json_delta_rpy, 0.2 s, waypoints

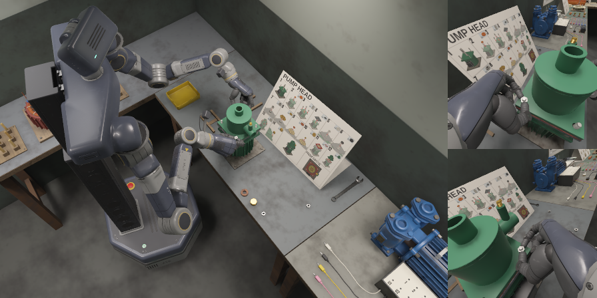R 456 -118 173, 59 46 -67, 61 -79 0, 1, tips 16 36 105, 19 59 109, 7 45 63, -10 43 56, -22 42 51. L 521 6 171, -27 -51 -82, -88 48 0, 2, tips 20 -34 108, 18 -58 108, 7 -45 63, -10 -43 56, -22 -42 51. Base. Camera 186 -902 1466, 14 50 -86, 95 -31 -3

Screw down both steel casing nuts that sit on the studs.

{"right": {"position": {"x": 1.4, "y": 1.1, "z": -2.7}, "rotation": {"roll": 0.0, "pitch": 0.1, "yaw": -0.1}, "grip": 0.09, "thumb": {"thumb_x": 0.2, "thumb_y": -5.1, "thumb_z": 0.5}, "index": {"index_x": -0.5, "index_y": 5.6, "index_z": 0.0}, "middle": {"middle_x": 0.0, "middle_y": 0.1, "middle_z": 0.0}, "ring": {"ring_x": -0.5, "ring_y": -0.5, "ring_z": 0.5}, "little": {"little_x": 0.4, "little_y": 0.1, "little_z": 0.1}}, "left": {"position": {"x": -2.7, "y": -1.6, "z": -0.2}, "rotation": {"roll": 0.1, "pitch": 0.1, "yaw": -0.3}, "grip": 0.09, "thumb": {"thumb_x": 0.3, "thumb_y": 5.5, "thumb_z": 0.4}, "index": {"index_x": -0.6, "index_y": -4.4, "index_z": -0.1}, "middle": {"middle_x": 0.0, "middle_y": 0.3, "middle_z": 0.1}, "ring": {"ring_x": -0.2, "ring_y": -0.3, "ring_z": -0.2}, "little": {"little_x": 0.4, "little_y": 0.0, "little_z": 0.0}}, "base": {"forward": 0.3, "left": -0.1, "turn_left": 0.0}}
